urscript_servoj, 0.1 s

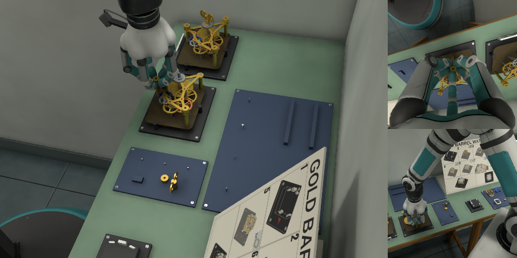R joints -5 30 122 0 28 18, 498 42 79, 0 0 -100, 98 -22 0, 16, tips 0 -16 146, 15 -5 145, 10 13 146, -9 13 146, -15 -5 146. Torso joints 768. Base. Camera 421 -609 711, 14 61 -78, 95 -30 -6
servoj([-0.0937, 0.5178, 2.1229, 0.0016, 0.4951, 0.3121])
rq_move(229)
set_thumb([0.000, -0.016, 0.146])
set_index([0.015, -0.005, 0.145])
set_middle([0.010, 0.013, 0.146])
set_ring([-0.009, 0.013, 0.146])
set_little([-0.015, -0.005, 0.146])
set_torso([0.768])
set_base([0.000, 0.000, 0.0000])

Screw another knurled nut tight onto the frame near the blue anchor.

servoj([-0.0944, 0.5177, 2.1226, 0.0032, 0.4970, -0.1466])
set_thumb([0.000, -0.017, 0.146])
set_index([0.014, -0.005, 0.145])
set_ring([-0.009, 0.012, 0.146])
set_base([0.000, 0.000, 0.0001])
